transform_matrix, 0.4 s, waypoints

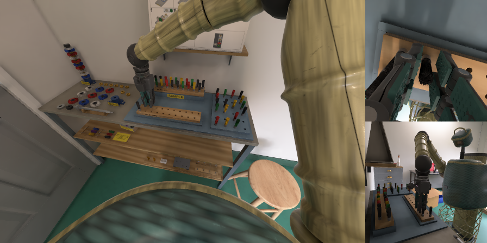R 598 329 76, 0 0 -100, 5 -100 0, 20. Base. Camera 128 20 486, 66 17 -73, 25 -97 0
matrix: 0.999 0.048 -0.002 0.598 0.048 -0.999 0.001 0.329 -0.002 -0.001 -1.000 0.076; gripper: 0.020
base: 0.000 0.000 0.000

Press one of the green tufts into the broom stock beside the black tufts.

matrix: 0.999 0.048 -0.001 0.597 0.048 -0.999 0.002 0.314 -0.001 -0.002 -1.000 0.140; gripper: 0.033
